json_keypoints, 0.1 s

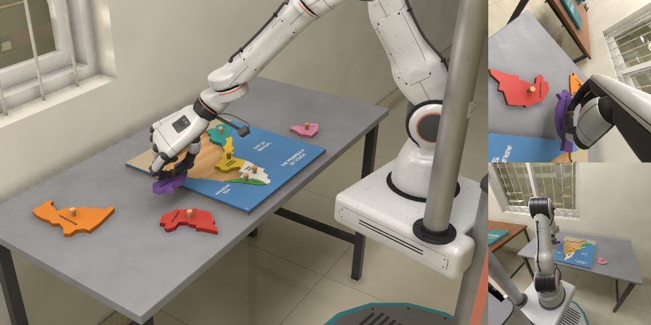R 574 362 83, 37 -6 -93, 16 99 0, 1, tips 24 50 154, 26 80 156, 9 64 89, -14 61 79, -31 59 72. Base. Camera -514 1162 870, 62 -61 -49, -70 -71 -1
{"arm": {"points": [529.3, 369.2, 194.4, 572.2, 351.8, 83.2, 575.4, 372.4, 83.2], "thumb": [24.4, 50.0, 154.3], "index": [25.8, 80.0, 156.5], "middle": [9.3, 64.3, 89.0], "ring": [-14.0, 61.3, 79.5], "little": [-31.1, 59.5, 72.3]}, "base": [0.0, 0.0, 0.000]}

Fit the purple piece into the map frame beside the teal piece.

{"arm": {"points": [555.9, 348.1, 194.7, 595.6, 317.9, 85.2, 603.5, 336.4, 84.7], "thumb": [25.1, 56.2, 151.3], "index": [26.9, 73.1, 153.1], "middle": [9.3, 64.3, 88.9], "ring": [-14.4, 61.0, 79.5], "little": [-30.4, 59.1, 72.8]}}
